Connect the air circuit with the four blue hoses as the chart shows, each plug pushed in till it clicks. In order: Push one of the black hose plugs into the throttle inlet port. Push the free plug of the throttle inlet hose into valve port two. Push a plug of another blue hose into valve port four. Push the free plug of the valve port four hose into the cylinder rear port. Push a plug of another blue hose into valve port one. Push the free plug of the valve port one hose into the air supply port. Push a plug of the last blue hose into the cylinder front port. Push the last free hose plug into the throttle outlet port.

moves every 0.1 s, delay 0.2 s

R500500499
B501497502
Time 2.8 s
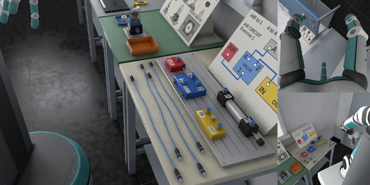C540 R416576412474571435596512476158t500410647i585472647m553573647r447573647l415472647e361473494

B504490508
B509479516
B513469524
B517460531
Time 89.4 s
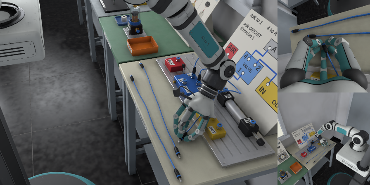C540 R537690419454579458558562553022t500481647i519494647m512515646r488515646l481494647e496567435

Rt500500501i501500501m498500501r501501501
R499499500l499500501
Rm498501502r501501501
Rm498501501
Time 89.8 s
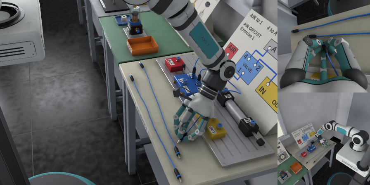C540 R537690419454578458558562553021t500482646i517494646m512514646r488514646l483494646e496567435

Rm498501501
Rr502502500
R499500499m498502500
hold
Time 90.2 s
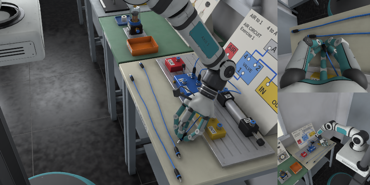C540 R537690419454578458558562553020t500481647i517495646m511514647r488514647l483495646e496567435

hold
Rm500502500
Rm500501500
R498500499t500501500m501500500r500501500
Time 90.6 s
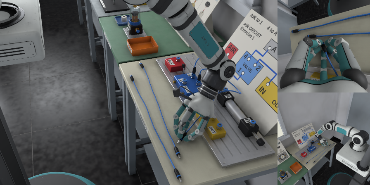C540 R537690419454578458558562553019t500481647i517495646m509514647r490514646l483495646e496567435

R497500497t500508496i489503494m494490494r507491494l511503494
Rt500517491i478507486m487481486r514481486l522507486
R498499498t500525483i468510474m480472473r520472473l533510474
Rt500528478i466511467m478470465r522470466l535512466
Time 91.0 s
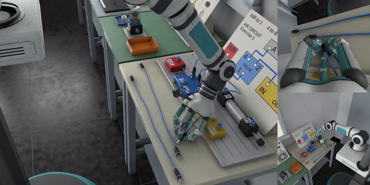C540 R537691419454578458558562553015t500484646i515495645m509512645r491513645l485495645e496567435

Rt500527478i467511468r521471467
Rm479471466l534511467
hold
Rt500526480l535510468
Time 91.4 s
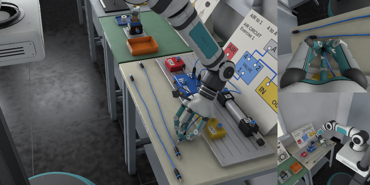C540 R536690418454578458558562553006t500488644i510496642m506508643r494509643l489497643e496567435

hold
hold
R499490500502502499500
R499475499505503497500
R501459500507504495500
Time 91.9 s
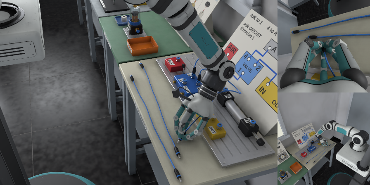C540 R536690418454578458558562553006t500488644i510496642m506508643r494509643l489497643e496567435

R501450503510506493500
R503448511511505491500
R507451519511504490500
R511462530510502489500
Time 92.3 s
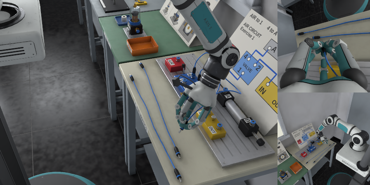C540 R537675420458585469566552555006t500488644i510496642m506508643r494509643l489497643e495546432

R515475540510500488500
R519486545510499488500t500526479i468512469m478472467l535509467
R523492545510499488500
R528495541510500487500
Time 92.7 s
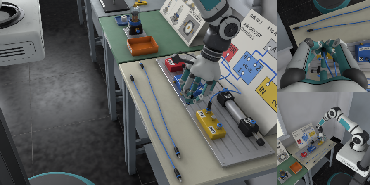C540 R542659433473595484574531559006t500488644i510496642m506508643r494509643l489497643e489526433

R535494536510501486500
R540495530510502485500
R544497524510503484500
R544505520509504485500
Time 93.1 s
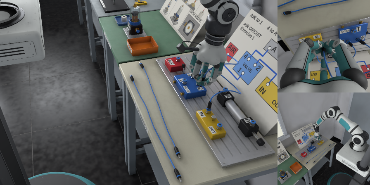C540 R555657452492600498578508562006t500488643i510497642m506508643r494509643l489496643e488524438

R540515517508505487500
R530521513507504490500
R518522508505503493500
R508516503503502496500
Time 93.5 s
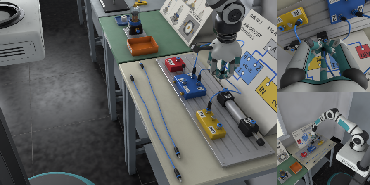C540 R575659462513599510581483557006t500488643i510497642m506508643r494509643l489496643e490531439

R501507500
R500501499
hold
hold
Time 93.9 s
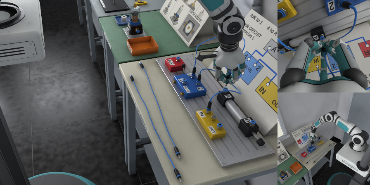C540 R580666465519597515581476554006t500488643i510497642m506508643r494509643l489496643e492538440

R498503499
R497508500
R498509501
R499506501
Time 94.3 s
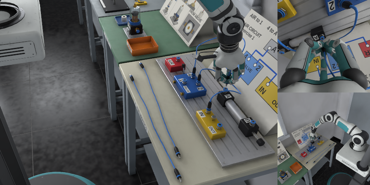C540 R580666465520597515581475553006t500488643i510497642m506508643r494509643l489496643e492538440

R501502500
R502501499
R501501499
R499501499
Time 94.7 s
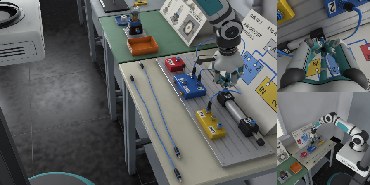C540 R580670465520597515581475554006t500488643i510497642m506508643r494509643l489496643e493541440

R498501499
hold
hold
R498503499
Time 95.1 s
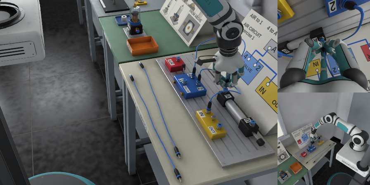C540 R581670465520597515581475553006t500488643i510497642m506508643r494509643l489496643e493542440

R498505499
R499508499
R499510499499500501500
R499510499
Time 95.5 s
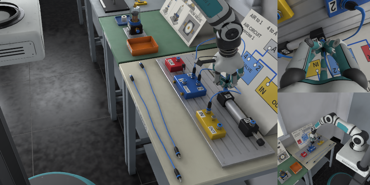C540 R580671465520597515581475553006t500488643i510497642m506508643r494509643l489496643e493542440

R498511500
R498510499500500501500i467510469m479471467r521471467l534511467
hold
R498506499
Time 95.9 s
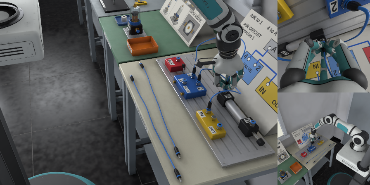C540 R581673465519597514581476554006t500488643i510497642m506509643r493509643l489497643e494545441

hold
R498505499
R499501499
R499496499
R499496499
R499496499
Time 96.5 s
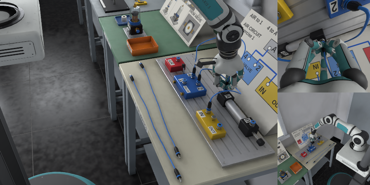C540 R581673465519597514581477554006t500488643i510497642m506508643r494509643l489497643e494545441

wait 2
Rt500514491i481507487m488483486r512483486l520506486
Rt500501500i499500500m500499500r500499500l501500500
Rt500499500i500500499m500501500r499500500l500501500
Ri500500499r500500499l500501499
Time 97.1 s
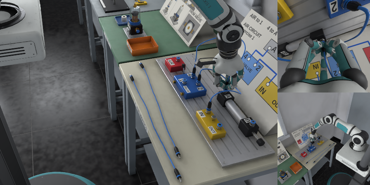C540 R581673465519597514581477554006t500487644i510496642m506508643r493509643l489496643e494544441

Rt500500499i500500499m500500499r500500499l500501499
Rt500500499i500500499m500500499r500500499l500500499
Rt500496499i504499499m503504499r498504499l496499499
Rt500492501i509498502m506508501r495508501l492497501
Rt500491502i510497503m506509502r495508502l492497502
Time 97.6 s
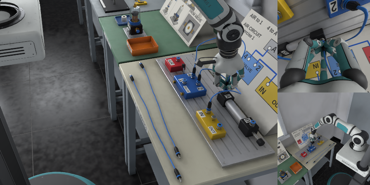C540 R581672465519597514581477554012t500485644i513495643m508511643r492511643l486496644e494544440

Rt500495502i507498503m504506503r496506503l494498503
Rm502503502
Rt500499501i502499501l498499501
Rm501501501r499501501
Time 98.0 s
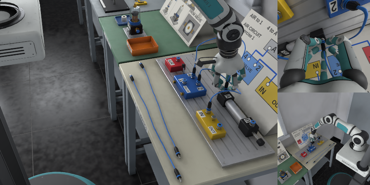C540 R581672465519597514581477554031t500476646i522493646m514519646r486519646l477493646e494544440

Ri501500501
hold
R495491496t500497500i503499500m502503500r498503500l497499500
R489478491499500500500i503499500
R483467487496496500500
R478464484491491501500m501501500
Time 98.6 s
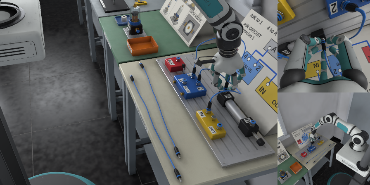C540 R579670464519597514581477554036t500474646i525492646m515521647r485521647l475492646e493542440

R475466481488488502500
R473471477486488503500
R472479471485488504500
R471486466485488505500
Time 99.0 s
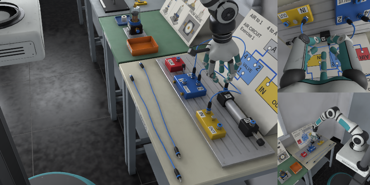C540 R570655457517599503573486567040t500472646i527491647m516523647r484523646l474492646e488525439

R471492464485489505500
R472495463485490505500
R472497462485490506500
R472497462485489506500
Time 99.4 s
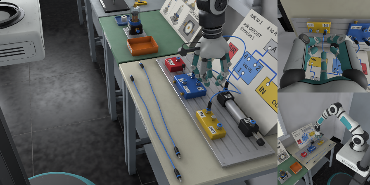C540 R557650442512598484560506579040t500472646i527491647m517523647r484523647l474492646e483514438

R472499462485489506500
R472501462486489506500
R472506462486489507500
R473510464486489508500
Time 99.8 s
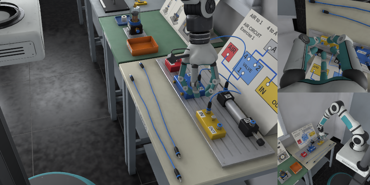C540 R545649425507593465545528585040t500472646i527491647m517523647r484523647l474492646e480510436

R475515467487488508500
R477521471488488508500
R480528477489488508500
R485533484490487508500
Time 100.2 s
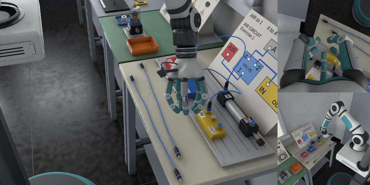C540 R534655410505586449526549584040t500472646i527491647m517523647r484523647l474492646e481511434

R489535490490485507500
R492536496491484506500
R495535500493485505500
R497531501494487504500
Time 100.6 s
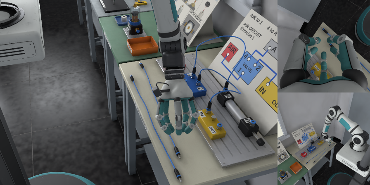C540 R528669403507578437502563578040t500472646i527491647m517523647r484523647l474492646e488523436

R499522501496490503500
hold
R499501500
hold
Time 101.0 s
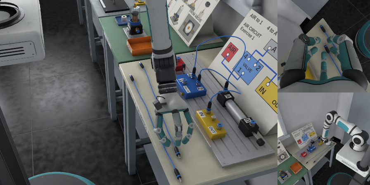C540 R527681404514573433485568572040t500472646i527491647m517523647r484523647l474492646e492537440

hold
R505508498
R509516497
R506517497
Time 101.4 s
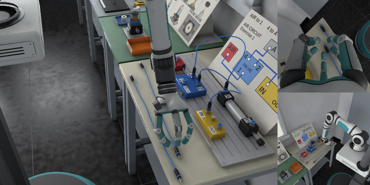C540 R528681404514573433485568572040t500472646i527491647m517523647r484523647l474492646e492537440

R502514499
hold
R499502499
hold
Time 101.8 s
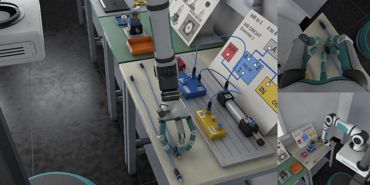C540 R530689403514573433485568572040t500472646i527491647m517523647r484523646l474492646e494544440

hold
R499501500t500501500i498500500m499499500r501499500l501500500
R499502500t500505500i495501500m497497500r503497500l504501500
R499503500m497497500r503497500
R499503500t500505500i495502500m497497501r503497501l505501500
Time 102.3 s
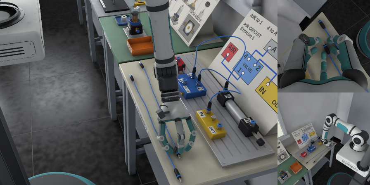C540 R530689403514573434485568572038t500472646i526491647m516522646r484522646l474492646e494545440

R499503499t500505500i495502500m498498501r502498501l505502500
Rt500504500i495502500m497498501r503498501l505502500
Rt500502499i497501498m498499499r502499499l503501498
Rt500503498i495502497m496497498r504497498l505502497
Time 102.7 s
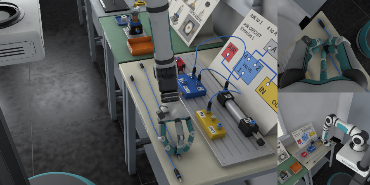C540 R530690404514573434485568572025t500479646i521493647m513516646r487516646l479493647e494546440

Rt500503499l504501498
Rm496498499
hold
R500498500500499499500i499500500
